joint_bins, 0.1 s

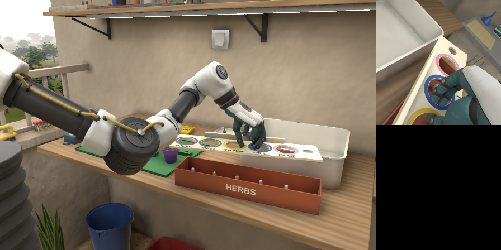R joints 22 52 82 15 -94 73, 425 -655 151, 5 1 -100, 9 -100 -1, 13, tips 15 32 124, 24 60 126, 6 61 125, -10 43 56, -22 42 51. Torso joints 402. Base. Camera -395 -735 479, 90 29 -31, 30 -95 -1

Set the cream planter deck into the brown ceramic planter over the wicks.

131 123 119 120 128 132 1 128 128 128 128 127 127 128 128 128 128 128 128 128 128 128 128 128 128 128
